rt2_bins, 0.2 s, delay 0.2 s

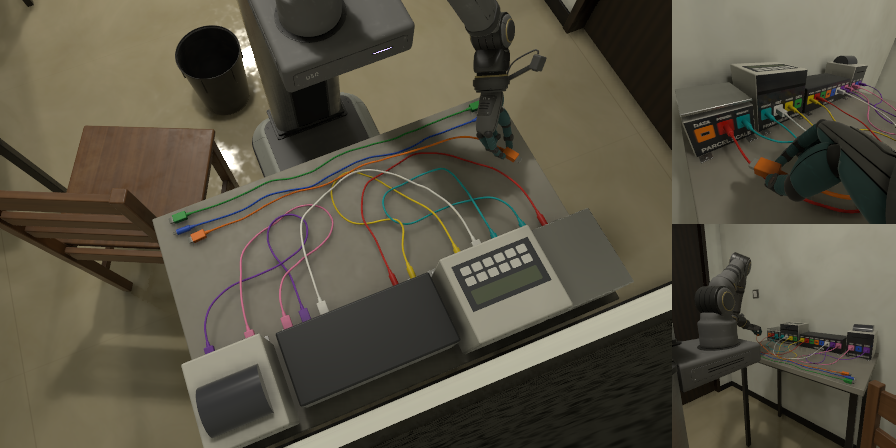R 476 240 84, 57 33 -75, 50 -87 0, 5, tips 13 27 104, 13 51 105, 6 38 53. Base. Camera 815 -197 974, -34 8 -94, 37 93 -5

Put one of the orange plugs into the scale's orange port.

0 138 126 128 129 128 100 255 128 128 128 128 128 128 128 128 128 128 128 128
